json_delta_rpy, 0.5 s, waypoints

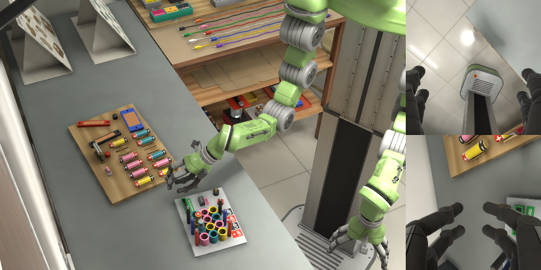R 590 -319 115, 51 -48 -72, -61 39 -69, 26, tips 18 -21 147, 18 21 147, -18 20 146, -18 -20 147. L 490 274 160, 0 0 -100, 31 -95 0, 126, tips 18 74 147, 18 -74 147, -18 -74 147, -18 74 147. Base. Camera 1392 463 1415, -55 -46 -70, -63 78 -1

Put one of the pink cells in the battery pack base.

{"right": {"position": {"x": -33.1, "y": -131.9, "z": -17.7}, "rotation": {"roll": 41.1, "pitch": -19.9, "yaw": -35.1}, "thumb": {"thumb_x": 0.0, "thumb_y": 0.5, "thumb_z": -0.8}, "index": {"index_x": 0.0, "index_y": 0.2, "index_z": -0.4}, "middle": {"middle_x": 0.0, "middle_y": -0.2, "middle_z": -0.2}, "ring": {"ring_x": 0.0, "ring_y": 0.0, "ring_z": -0.1}}, "left": {"position": {"x": 0.2, "y": 0.1, "z": -0.1}, "rotation": {"roll": 0.1, "pitch": 0.0, "yaw": 0.0}}, "base": {"forward": -0.1, "left": 0.2, "turn_left": 0.0}}
